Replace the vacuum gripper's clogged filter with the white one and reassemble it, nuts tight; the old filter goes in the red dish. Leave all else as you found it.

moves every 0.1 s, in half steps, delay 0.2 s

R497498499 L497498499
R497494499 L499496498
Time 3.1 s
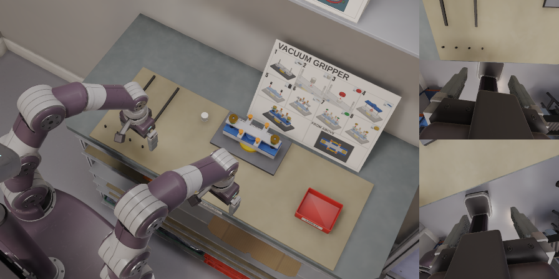C562 R518856390500600500578501437094e475765348 L460868444499600500578500437094e413772412

R499486498e500488500 L499488498e500488500
R499476498e500476500 L497476499e500476500
R497468499e501466502 L497466499e500466500
R496458497e500460500 L497458499e500460500
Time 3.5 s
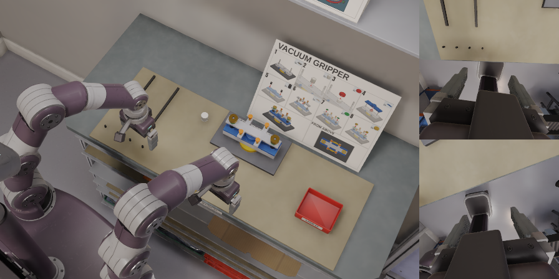C562 R518853390500600501578501437094e474763348 L460866445499600500578500437094e413769412

R497450499e498456496 L499450498e497456499
R497448499e498458496 L499448498e496456497
R499450498e499456498 L497450499e497458499
R499456498e500458500 L497456499e500456500
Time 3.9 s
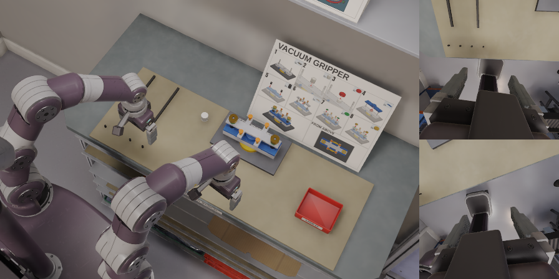C562 R518841390500600501578501437094e474753347 L460854445499600500578500437094e413759412

R497460499e500460500 L499458498e500458500
R497458499e500460500 L499458498e500460500
R499456498e500458500 L497458499e500458500
R499456498e500458500 L497456499e500456500
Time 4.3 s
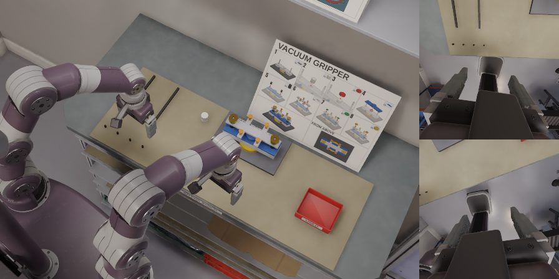C562 R518832390500600500578501437094e474744347 L461844445499600500578500437094e413750411

R497456499e500458500 L496456497e500458500
R497456499e500458500 L496458497e500458500
R496454497e500456500 L499456498e500458500
R497454499e499456498 L499454498e500456500
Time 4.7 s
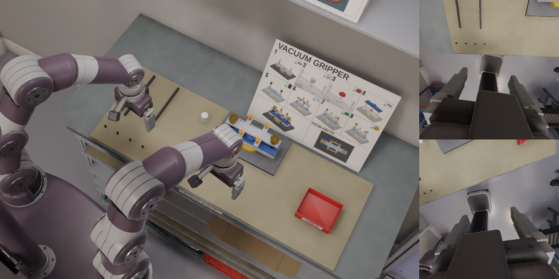C562 R518822390500600500578501437094e474734348 L460835444499600500578500437094e413740411

R499456498e500458500 L497454499e500456500
R499458498e500460500 L497458499e500458500
R496460497e500462500 L497460499e500460500
R496460497e500462500 L499460498e500460500
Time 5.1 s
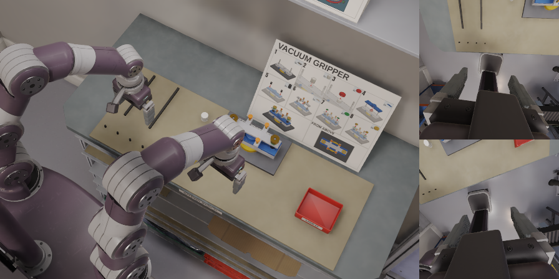C562 R518814390500600501578501437094e474725348 L460826445499600500578500437094e413731411

R497462499e500462500 L498462496e503462501
R497470499e504464503 L496472497e504464503
R497480499e504474503 L497482499e504474503
L497490499
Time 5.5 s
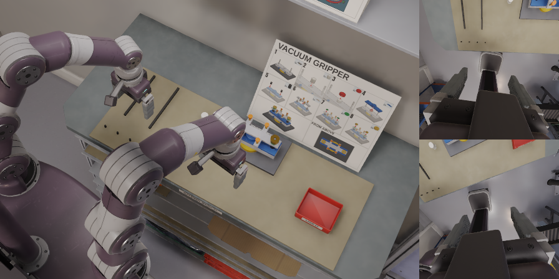C562 R518806390500600500578501437094e474716348 L460819444499600500578500437094e413722412

hold
hold
R498496496
hold
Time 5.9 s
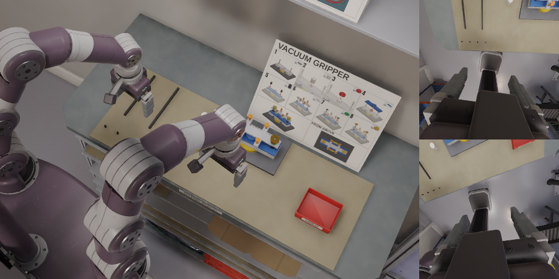C562 R518805390500600500578501437094e475715348 L460818445499600500578500437094e413721412

B500500501
B502499508
B504498522
B507496538
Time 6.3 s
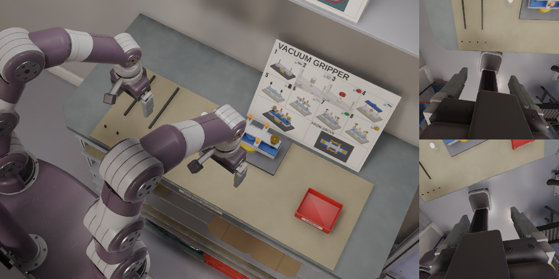C562 R518805391500600501578501438094e475715349 L460818445499600500578500438094e413721412

B510495551
B512494560
B513493566
B514493567
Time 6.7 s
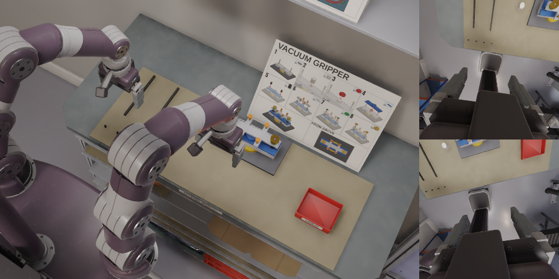C562 R515805408500600500587501450094e479715360 L450818453499600500587500450094e408721413

B513494565
B512494559
B510495548
B507496535
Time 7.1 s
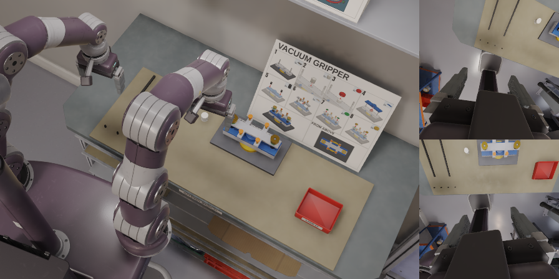C562 R508805430499600500595501468094e482715375 L435818461499600499595500468094e402721414

R498498496 B503498520
hold
hold
hold
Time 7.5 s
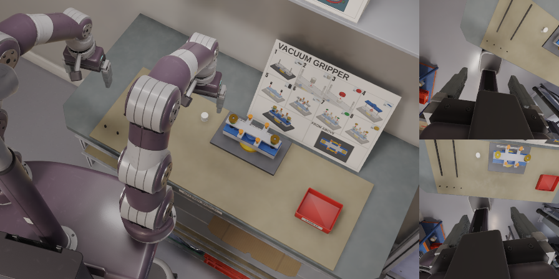C562 R504805437500600500597500475094e482715381 L429818463500600499597500475094e400721413

hold
hold
E494502
E472510
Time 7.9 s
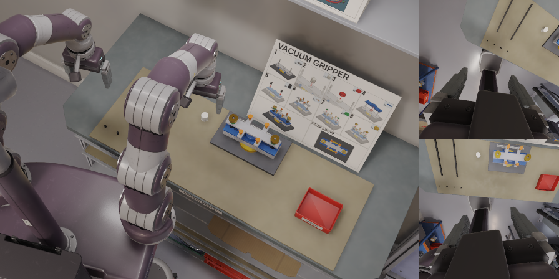C562 R504805437499600500597501475094e482715381 L429818463499600499597500475094e400721414

E440522
E408534
E385543
E376546
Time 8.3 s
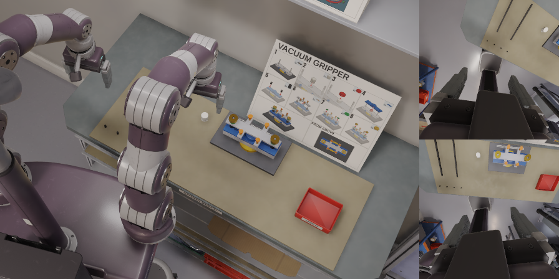C562 R504805437500600500597501475094e482715381 L429818463500600500597500475094e400721414

E384543
E407534
E442521
hold
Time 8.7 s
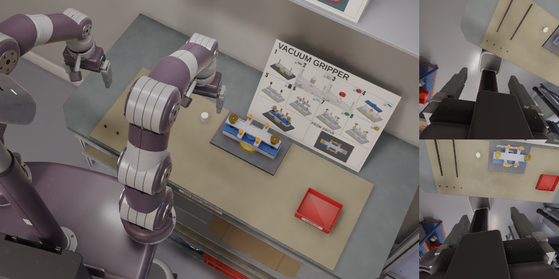C562 R504805437499600500597501475094e482715381 L429818463499600499597500475094e400721414

hold
hold
hold
hold
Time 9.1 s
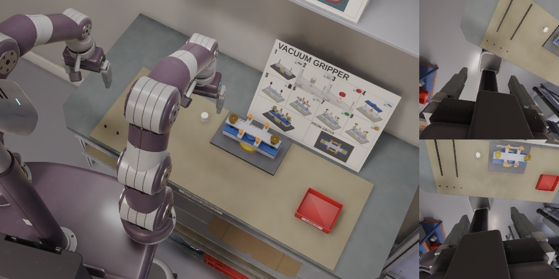C562 R504805437499600500597501475094e482715381 L429818463499600500597500475094e400721414

hold
R513520513500534500460 L469498501
R528546530500572500460 L441498504
R536562541501594498467 L437500506501500498500
R541570548501606498500 L445500505
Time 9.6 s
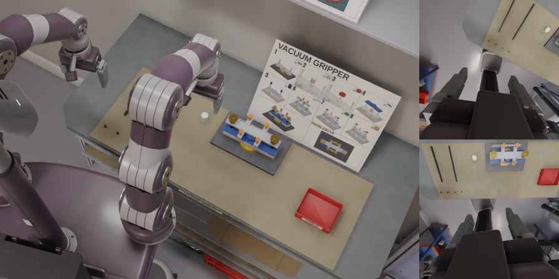C562 R507810440499600500587501450054e485717387 L423818463500600500597500475094e397720413

R543572549501610498500 L466498501
R544572548501612498500 L488498498
R544572548502612497500
R544574548502612497500
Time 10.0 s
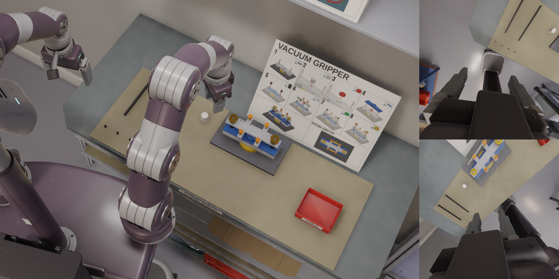C562 R517826452499600499521499402040e494727403 L415818465501600500597499475094e394719412

R541576545502612497500
R536578539502612497500
R531582535502612497500
R526586528502612497500
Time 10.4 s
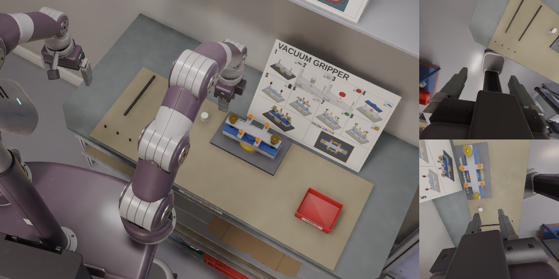C562 R527846463500600499431499427040e502741416 L416818464500600500597500475094e394719412

R521590522502612497500
R518590519504610498500
R512578514504594498500
R508560509502570497500
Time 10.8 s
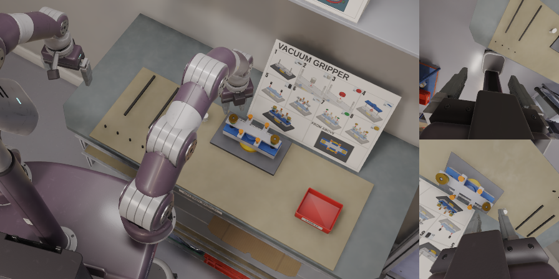C562 R532866468499600499400499502040e509758425 L416818464500600500597500475094e394719412

R505532504501538498500
R500508500501512498500
R497498498501502498500
hold
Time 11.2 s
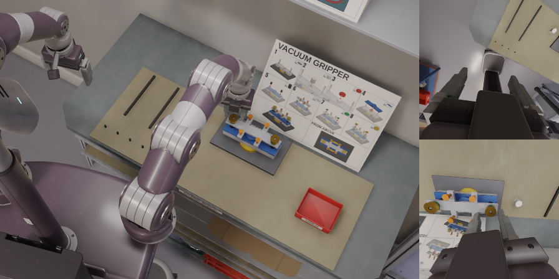C562 R533872470500600499404500527040e510765427 L416818464500600500597500475094e394719412

hold
hold
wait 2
R497496498 L495498496
R497494498
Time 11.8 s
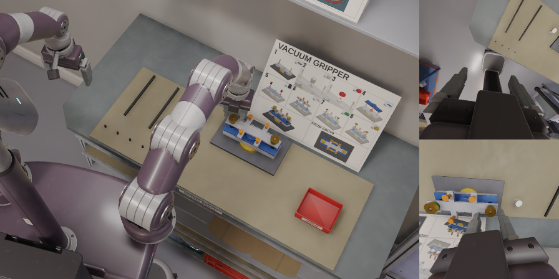C562 R532872469500600500404500527040e510765427 L416818464500600500597500475094e394719412

hold
L498498499
hold
R498504499
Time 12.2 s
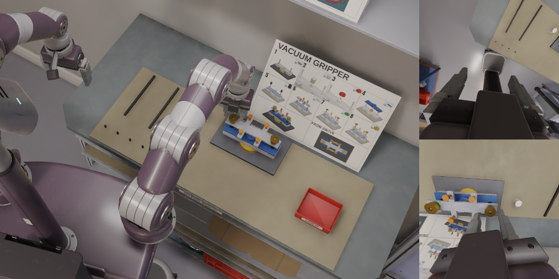C562 R532871469500600500404500527040e510764427 L415818464500600500597500475094e394719412

R498526503
R495546506
R495540503
R497522500
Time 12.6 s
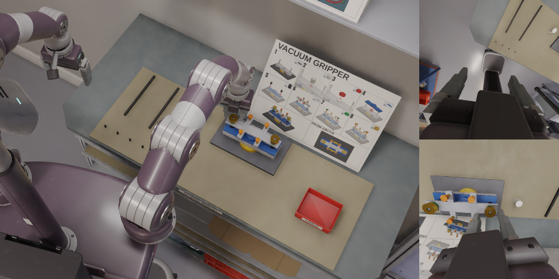C562 R532877470500600499404500527040e510769429 L415818464500600500597500475094e394719412

R500508497
hold
hold
R498498499501498498475
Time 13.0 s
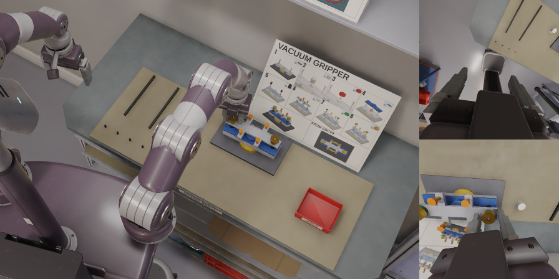C562 R532880471500600500404500527040e511772429 L415818464500600500597500475094e394719412

hold
R498498499500500500500
hold
hold
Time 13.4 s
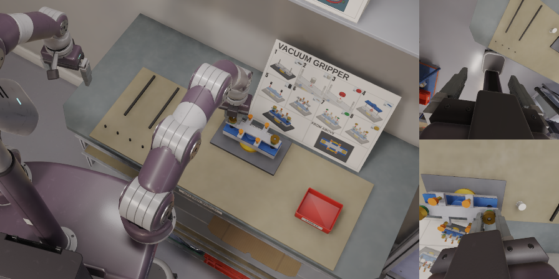C562 R532880471500600500403500526028e510772429 L415818464500600500597500475094e394719412

hold
R498498499502450501500
R500498500502400501500
R500498500500386500500
R501498498500386500500
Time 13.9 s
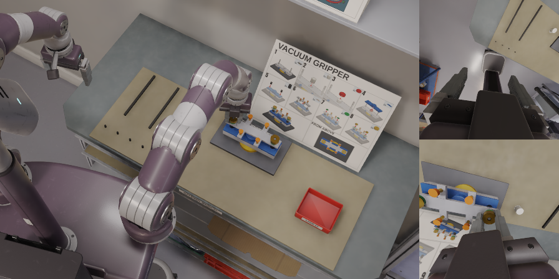C562 R532880471500600500403500478027e511772429 L415818464500600500597500475094e394719412

R501498498500384500500
R501498498500384500500
R502498501499384502500 L500498497
R502498501499384502500
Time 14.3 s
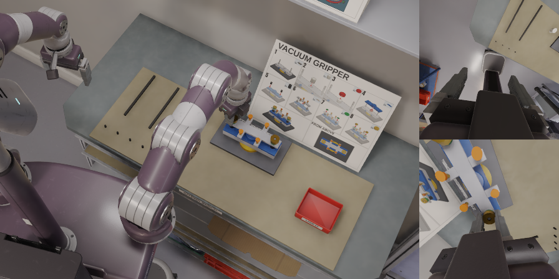C562 R532880470500600500457500410027e511772429 L415818464500600500597500475094e394719412

R502498501500384500500
R502498501500384500500
R502498501500384500500
R503498502500384500500
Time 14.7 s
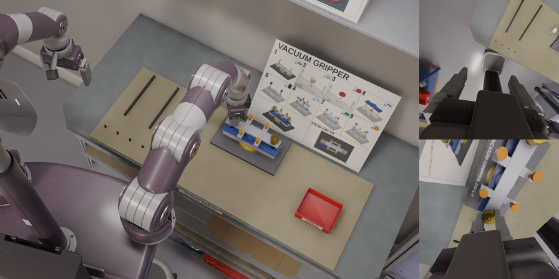C562 R532880470500600500533500406027e511772429 L415818464500600500597500475094e394719412

R503498502499384502500
R502498504500384500500
R500498503500384500500
R500498503500384500500
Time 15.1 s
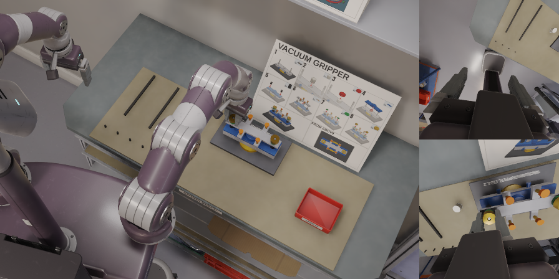C562 R532880470500600499598500478027e511772429 L415818464500600500597500475094e394719412

R500498503500384500500
R500496503502384501500
R499496504502384501500
R498496503502384501500
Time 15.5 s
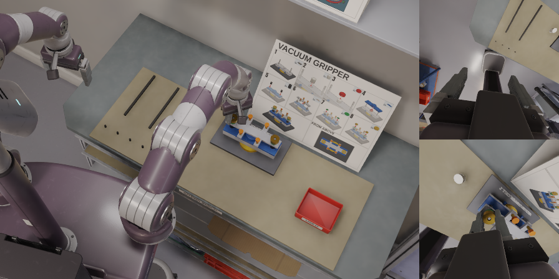C562 R532880470500600499584500554027e510772429 L415818464500600500597500475094e394719412

R498496503502384501500
R499496502499384502500
R499496502499384502500
R497496500499384502500
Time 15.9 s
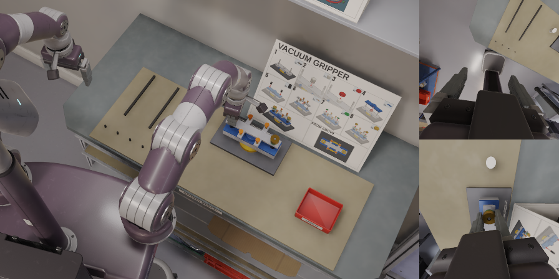C562 R532880470501600500511500599027e510772429 L415818464500600500597500475094e394719412

R497496500499384502500
R497496500499392502500
R497496500500434500500
R498496499500478500500
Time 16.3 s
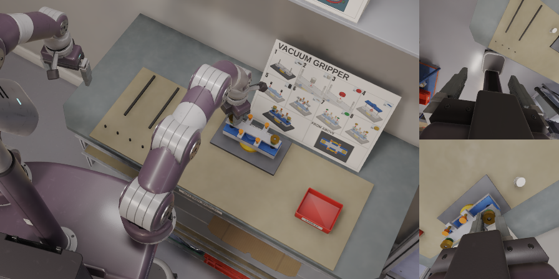C562 R532880471500600500431500572027e510772429 L415818464500600500597500475094e394719412

hold
hold
R498498499500500500510
R498498499500500500509
hold
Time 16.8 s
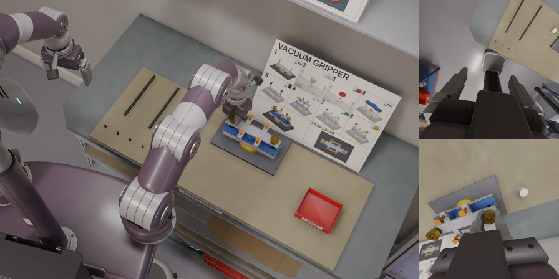C562 R532880471500600500424500565027e510772429 L415818464500600500597500475094e394719412

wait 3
R498498499
hold
R498496499500508500500e503496505 Le500502503
R498496499500548500500
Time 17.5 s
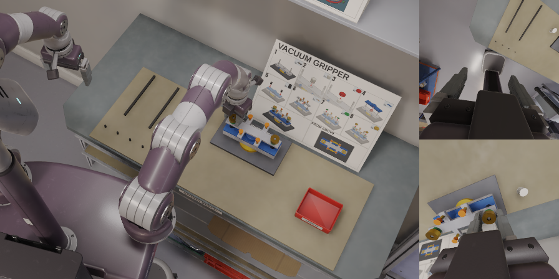C562 R532880471500600500424500565036e510772429 L415818464500600500597500475094e394719412

R498500499500590500500
R500500497500606500500
R500498497501610498500
R498496499501612498500
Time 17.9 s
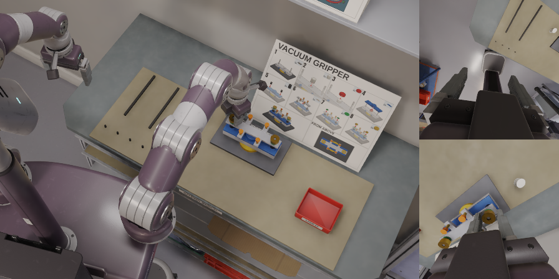C562 R532880471500600500471500596036e511772429 L415818464500600500597500475094e394719411

R497498498500610500500
R498498499500610500500
R498498499500610500500
R498498499500610500500
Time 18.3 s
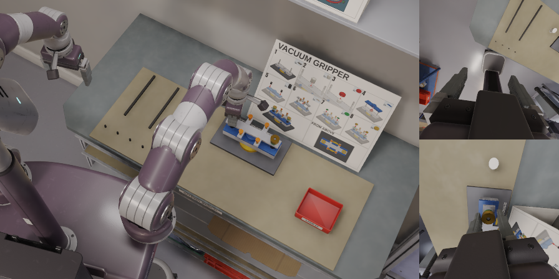C562 R532880471500600500554500584036e511771429 L415818464500600500597500475094e394719411

R498498499500610500500
R498498496500610500500
R498498496500610500500
R498498499500610500500
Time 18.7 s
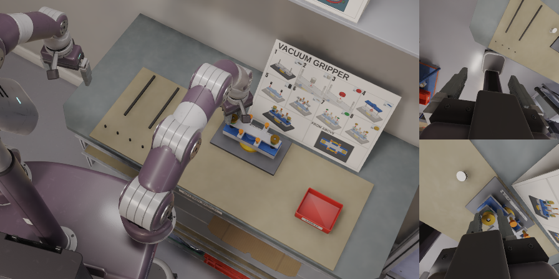C562 R532880471500600500597500525036e511772429 L415818464500600500597500475094e394719411

R498496499498610499500
R497498498498610499500
R498498499501612498500
R498498499501612498500
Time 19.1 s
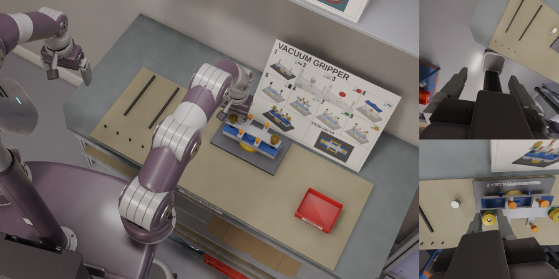C562 R532880471500600499576500435036e511772429 L415818464500600500597500475094e394719411

R498498499500610500500
R498498499501610498500
R500496497501610498500
R498496499500610500500
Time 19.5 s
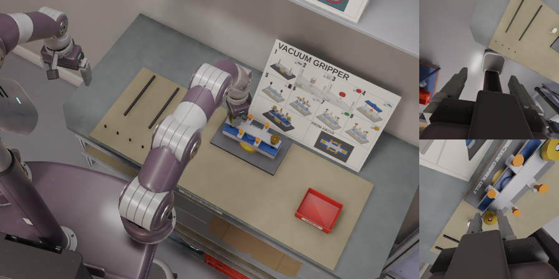C562 R532880471500600499511499401036e511772429 L415818464500600500597500475094e394719411

R498498499500602500484
R498498499501562498500
R500498503504520498500
hold
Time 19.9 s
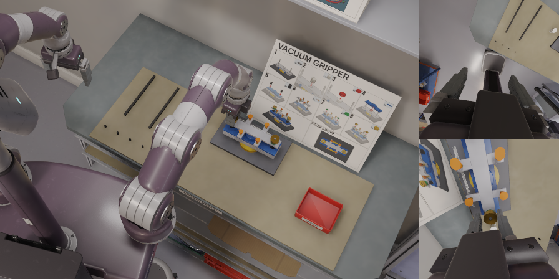C562 R532880470499600499438499422028e511772429 L415818464500600500597500475094e394719411

R499498502501492498500
R499498502500452500504
R499498502500408500500
R499498502500390500500
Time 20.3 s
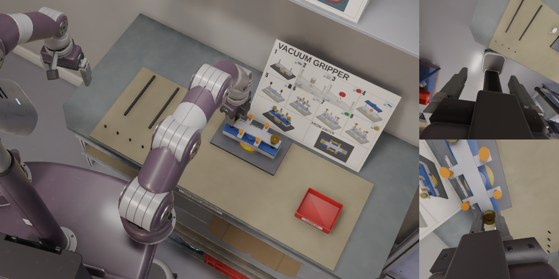C562 R532880470500600500447499415027e511772429 L415818464500600500597500475094e394719412

R499498502502388501500
R499498502502388501500
R500498500500388500500
R500498500500386500500
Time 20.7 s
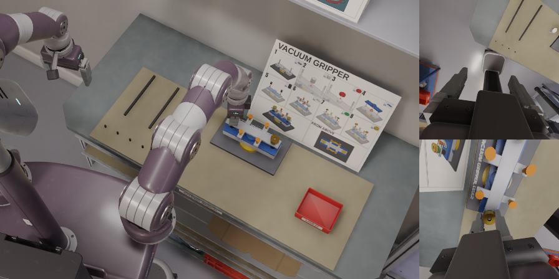C562 R532880470500600500528500404027e511772429 L415818464500600500597500475094e394719412

R500498500500386500500
R500498500500388500500
R500496500500388500500
R500496500500386500500
